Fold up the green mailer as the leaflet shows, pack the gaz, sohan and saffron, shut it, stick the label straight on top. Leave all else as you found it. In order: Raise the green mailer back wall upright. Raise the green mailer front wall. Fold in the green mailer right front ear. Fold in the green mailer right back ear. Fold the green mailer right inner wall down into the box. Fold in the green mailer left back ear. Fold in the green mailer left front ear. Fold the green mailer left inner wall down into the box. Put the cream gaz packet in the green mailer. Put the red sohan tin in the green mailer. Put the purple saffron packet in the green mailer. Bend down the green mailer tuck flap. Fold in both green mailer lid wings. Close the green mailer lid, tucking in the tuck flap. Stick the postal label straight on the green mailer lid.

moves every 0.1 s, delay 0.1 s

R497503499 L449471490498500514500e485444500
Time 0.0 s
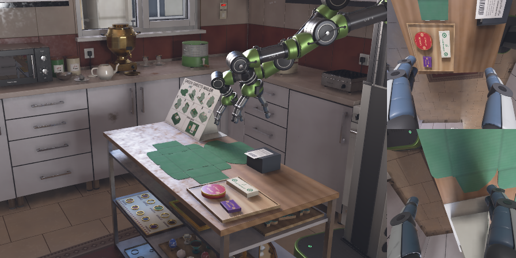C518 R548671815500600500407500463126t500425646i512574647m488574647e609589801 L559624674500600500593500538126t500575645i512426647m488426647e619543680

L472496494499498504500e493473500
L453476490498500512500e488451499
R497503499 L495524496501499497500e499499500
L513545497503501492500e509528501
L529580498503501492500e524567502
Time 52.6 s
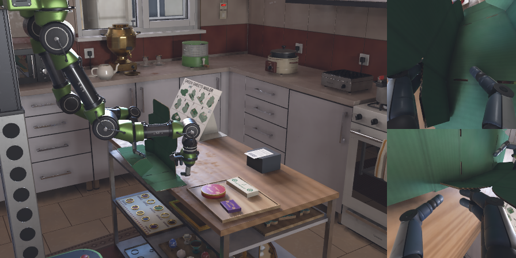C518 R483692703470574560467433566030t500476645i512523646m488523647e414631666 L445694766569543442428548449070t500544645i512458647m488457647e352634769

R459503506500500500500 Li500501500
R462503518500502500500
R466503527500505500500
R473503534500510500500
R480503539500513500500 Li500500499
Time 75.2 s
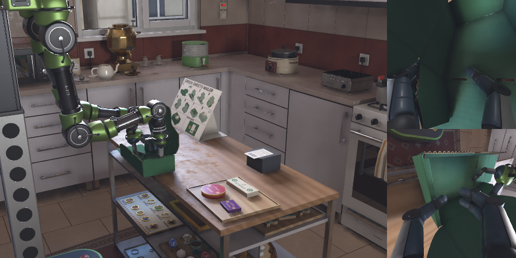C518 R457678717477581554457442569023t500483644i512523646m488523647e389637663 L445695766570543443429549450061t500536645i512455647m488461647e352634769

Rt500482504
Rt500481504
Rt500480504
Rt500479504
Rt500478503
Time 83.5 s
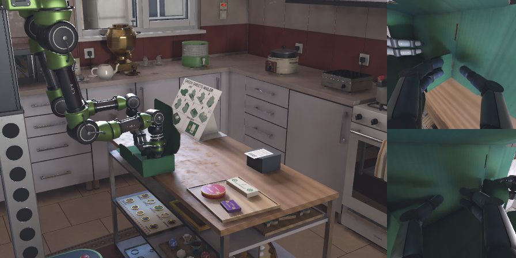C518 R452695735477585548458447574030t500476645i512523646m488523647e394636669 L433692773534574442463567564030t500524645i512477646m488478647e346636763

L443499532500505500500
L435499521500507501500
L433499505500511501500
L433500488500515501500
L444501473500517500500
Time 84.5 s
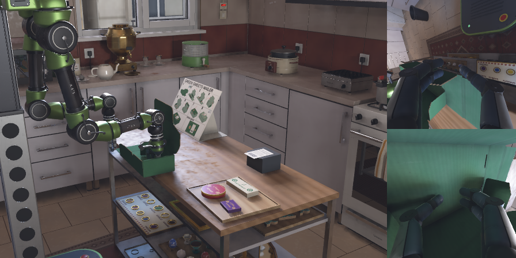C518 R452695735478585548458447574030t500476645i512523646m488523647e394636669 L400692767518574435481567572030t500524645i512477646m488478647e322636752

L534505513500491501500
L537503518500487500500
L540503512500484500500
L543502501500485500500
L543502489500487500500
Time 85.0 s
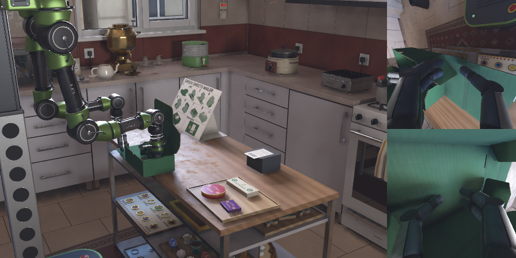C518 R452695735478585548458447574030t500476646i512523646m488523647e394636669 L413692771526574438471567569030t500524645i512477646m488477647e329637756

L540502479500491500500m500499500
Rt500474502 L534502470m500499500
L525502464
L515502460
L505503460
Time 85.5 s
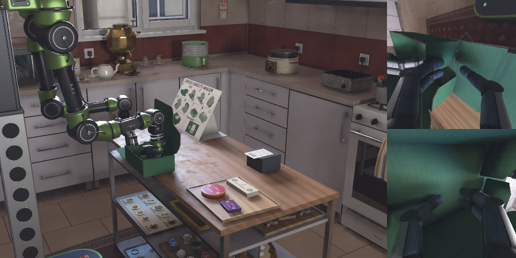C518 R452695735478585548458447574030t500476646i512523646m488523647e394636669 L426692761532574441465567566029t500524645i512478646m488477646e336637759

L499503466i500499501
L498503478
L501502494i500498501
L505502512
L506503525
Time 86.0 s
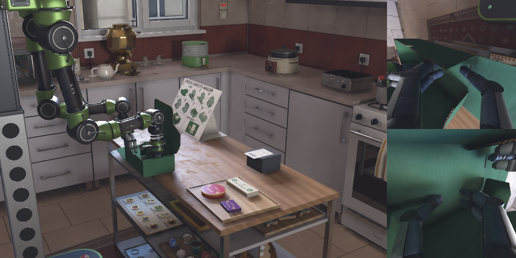C518 R452695735478585548458447574030t500476646i512523646m488523647e394636669 L425692753532574441465567565030t500524645i512477647m488477646e333637758

L504503533
L498502537
L490501539
L482498542i500500499
L475493547i500501499
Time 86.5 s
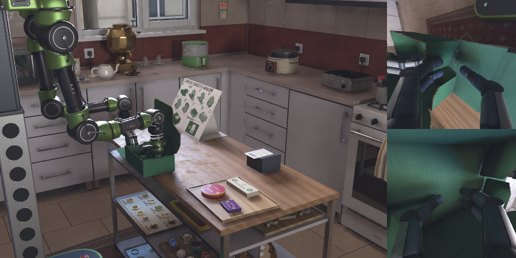C518 R452695735478585548458447574030t500476646i512523646m488523647e394636669 L424692765532574441465567565030t500524645i512476647m488477646e336637759

L475491543
L483493531
hold
hold
hold
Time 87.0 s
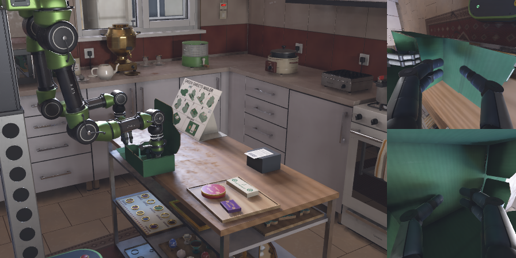C518 R452695735478585548458447574030t500476646i512523646m488523647e394636669 L416689778533574441465567565030t500524645i512477646m488477646e333637759

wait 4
L503503500
hold
hold
hold
L488506504495495497500t500508500i500492500m500492500
Rt500475502 L473510507490490493500t500517500i500483500m500483500
L459514510486486490500t500519500i500481500m500481500
L455515511484485488500t500513500
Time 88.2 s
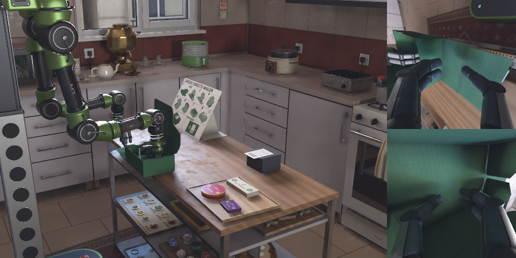C518 R452695735477585548458447574030t500476645i512523646m488523647e394636669 L412690780538569439464572559050t500535645i512467646m488467647e328637755

Rt500474502 L455516511484484487500i500493500
L457519510484484487500
L462525508484484487500t500508501
L469529508485484486500
L477534507486483486500t500502500
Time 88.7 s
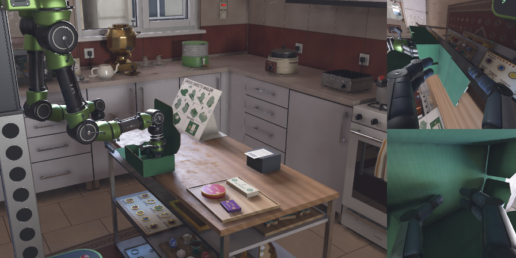C518 R452695735478585548458447574030t500476645i512523646m488523647e394636669 L395696784562547437469588534069t500544646i512457646m488457647e324636744

L483539505487483485500
L489545503488483485500t500499500
L494548503489483484500
L497550503489483484500
L500548502490483485500
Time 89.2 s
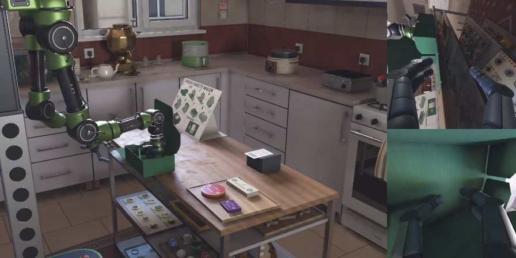C518 R452695735478585548458447574030t500476645i512523646m488523647e394636669 L389710786582520446484598512070t500544646i512457646m488457647e329636747

L513536504493487489500
L527522505
L539511507498497498500
L543503506
L535488502500502501500
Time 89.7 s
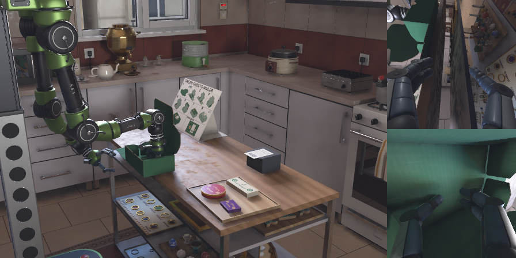C518 R452695735478585548458447574030t500476645i512523646m488523647e394636669 L395720787590505457495600503070t500544646i512457646m488457647e332637757

L524472496501505502500
L516459491502508504500
L514454486503511506500
L517453484505514508500
L520455482507517510500
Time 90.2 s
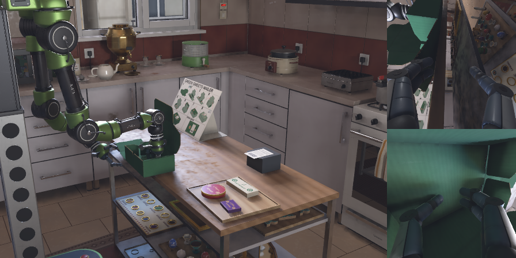C518 R452695735478585548458447574030t500476645i512523646m488523647e394636669 L405708785586510449491599505069t500544646i512457646m488457647e328637751

Rt500475503 L522459483509519511500
L524464484510519512500
L525468486511519512500
L526471487513518512500
L526473486515517511500i500498501
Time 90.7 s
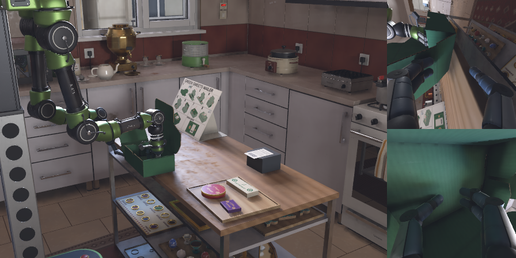C518 R452695735478585548458447574030t500476646i512523646m488523647e394636669 L411694779570527434481596519069t500544646i512459646m488457647e327637751

L526475486518516509500i500497501
L526478486520515506500
L526480485521514504500
L526481484522511503500i500497500
L526482483523508504500
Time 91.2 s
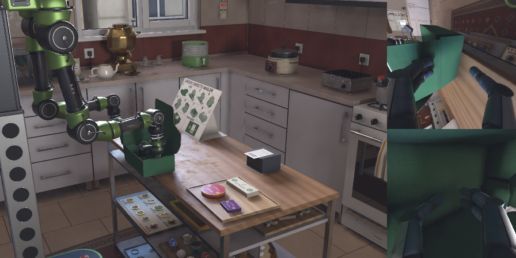C518 R452695735478585548458447574030t500476646i512523646m488523647e394636669 L421684773550553431477584549069t500544646i512458647m488457647e330637757

L524485481524504506500
L522488481524500507500i500497499
L519493480524497509500
L517499480523496510500
L514506481523495511500i500494500
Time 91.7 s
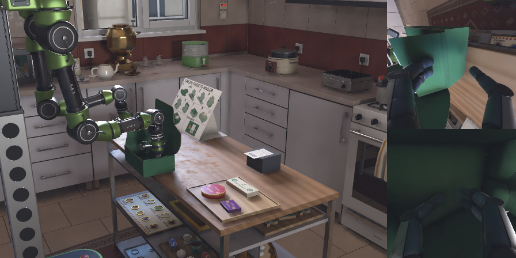C518 R452695735478585548457448574031t500475646i512523646m488523647e394636669 L428678767541576450473562573068t500544646i512460646m488457647e333637758

Rt500476502 L512512483523495512500i500493501
L509517486523495512500i500493501
L508521489523495512500
Rt500477502 L506526494523495513500
L505527498522496512500
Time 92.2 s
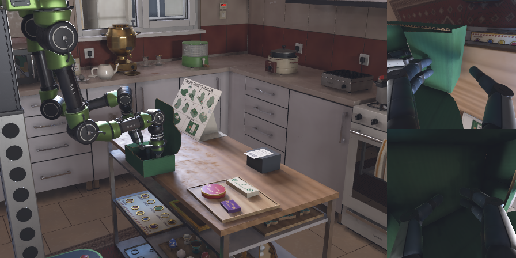C518 R452695735478585548457448574031t500475646i512523646m488523647e394636669 L431682762532592476461536585071t500544646i512454646m488457647e338637758

L504522501516497509500i500501501
Li500503501
L502508501i500504501
Li500504500
Li500505500
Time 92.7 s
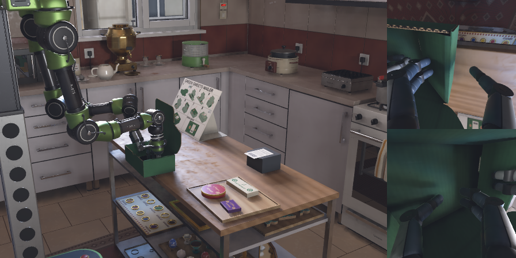C518 R452695735478585548457447574030t500476645i512523646m488523647e394636669 L431688762523597496455514588072t500544646i512453647m488457646e345636757

Li500505500m500501500
Li500505500
Lt500495500i500501500m500505500
Lt500488500i500499500m500512500
Lm500500501
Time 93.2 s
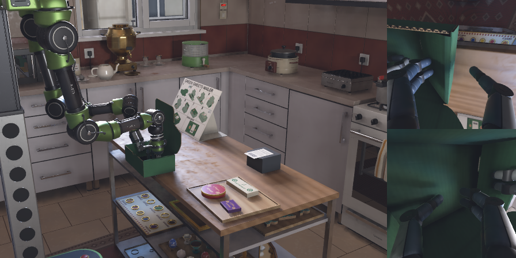C518 R452695735478585548457447574030t500476645i512523646m488523647e394636669 L431688762522597496455514588069t500542646i512454647m488458646e345636757

Lt500499499i500503500m500502500
Lt500502499i500505500m500504499
Lt500498499i500510500m500509499
hold
hold
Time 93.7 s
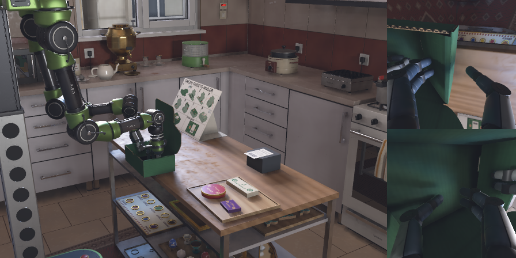C518 R452695735478585548457447574030t500476645i512523646m488523647e394636669 L431689762522597496455514588060t500535645i512456647m488460646e345636757

hold
hold
hold
Rt500477503
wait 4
Lt500498500i500507500m500507500
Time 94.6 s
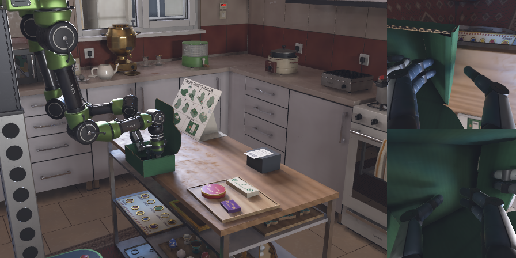C518 R452695735478585548458447574030t500476645i512523646m488523647e394636669 L431689762522597496455514588055t500532645i512458647m488462646e345636757

hold
Lt500498500i500507499
Lm500506499
hold
hold
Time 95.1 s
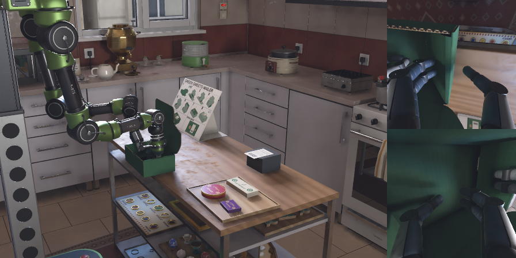C518 R452695735478585548458447574030t500476645i512523646m488523647e394636669 L431689762522597496455514588050t500530645i512461647m488464647e345636757

hold
hold
hold
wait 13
Lt500497500i500506500m500507500
hold
